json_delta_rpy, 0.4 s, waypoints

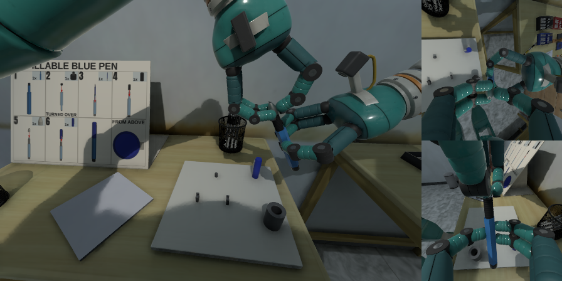R 424 -83 158, 2 85 -52, 100 -2 1, 9, tips 0 -15 130, 12 11 129, -12 11 130. L 421 -68 211, 0 -49 -87, -18 -86 48, 0, tips 0 10 129, 12 -7 130, -12 -7 131. Base. Head 6 32. Camera 197 9 297, 85 9 -52, 10 -99 0

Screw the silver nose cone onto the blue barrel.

{"right": {"position": {"x": 0.0, "y": 0.0, "z": -0.1}, "grip": 0.00, "thumb": {"thumb_x": 0.0, "thumb_y": 8.3, "thumb_z": -4.5}, "index": {"index_x": 0.0, "index_y": -6.6, "index_z": -3.1}, "middle": {"middle_x": 0.0, "middle_y": -6.2, "middle_z": -3.0}}, "left": {"position": {"x": -1.4, "y": 0.2, "z": -0.1}, "rotation": {"roll": 3.5, "pitch": -14.7, "yaw": -27.7}, "thumb": {"thumb_x": 0.0, "thumb_y": -4.0, "thumb_z": -2.0}, "index": {"index_x": 0.0, "index_y": 1.7, "index_z": -0.7}, "middle": {"middle_x": 0.0, "middle_y": 4.0, "middle_z": -1.9}}}
